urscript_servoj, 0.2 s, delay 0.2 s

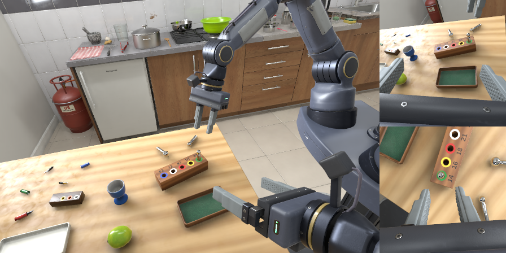R joints -18 38 -1 88 -12 42 156, 560 -42 151, 25 26 -93, 73 -68 1, 36. L joints 26 24 -4 98 61 66 31, 522 256 221, 48 -80 -36, -86 -35 -36, 110. Torso joints 483. Camera 621 494 542, -3 -81 -58, -99 9 -7
servoj([-0.3095, 0.6658, -0.0095, 1.5278, -0.2148, 0.7372, 2.7240]) # right
rq_move(172) # right
servoj([0.4491, 0.4218, -0.0708, 1.7057, 1.0631, 1.1556, 0.5481]) # left
rq_move(0) # left
set_torso([0.483])

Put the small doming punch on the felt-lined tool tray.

servoj([-0.3266, 0.7671, -0.0226, 1.4539, -0.2190, 0.7416, 2.7323]) # right
servoj([0.4494, 0.4219, -0.0707, 1.7054, 1.0628, 1.1570, 0.5480]) # left
